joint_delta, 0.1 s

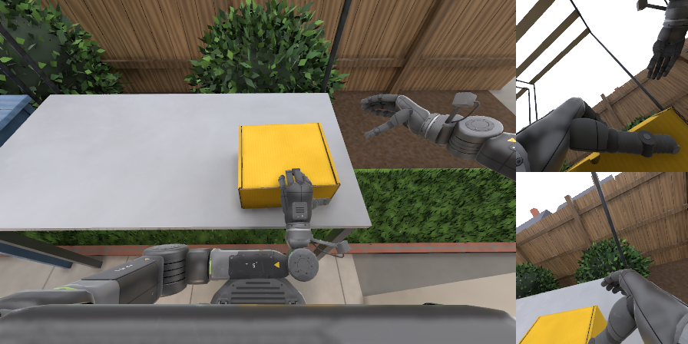R joints 65 78 -80 98 -21 14 165, 526 -306 250, 25 85 -47, 97 -21 13, 96, tips 15 -22 118, 21 96 125, 4 96 125, -12 97 122, -28 97 106. L joints 26 0 -88 92 -82 -89 89, 385 -113 159, 94 0 -34, -34 -2 -94, 50, tips 98 16 85, 22 -48 125, 5 -51 125, -12 -50 121, -28 -49 109. Torso joints 331. Base. Head 0 54. Camera 71 -4 631, 57 0 -82, 0 -100 0

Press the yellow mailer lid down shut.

R410535580548580449412500t499500500i500500500m500500500r500500500l500500501 L501503502513500500490501t500499501i500499500m500500500r500501500l500500500 B500500500 E500499
